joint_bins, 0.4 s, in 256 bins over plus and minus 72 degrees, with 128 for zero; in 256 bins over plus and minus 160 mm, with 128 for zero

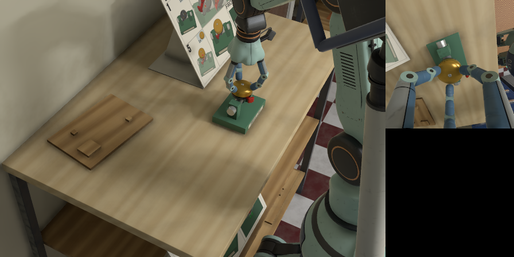R joints 34 3 119 8 49 -164, 306 -207 114, 0 -1 -100, -58 81 -1, 42, tips 0 -28 147, 26 14 146, -25 14 147. Torso joints 161. Base. Camera 2 884 1031, 27 -67 -70, -92 -40 3

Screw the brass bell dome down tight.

128 129 127 128 128 211 74 128 128 128 128 128 128 128 128 128 128 128 128 128
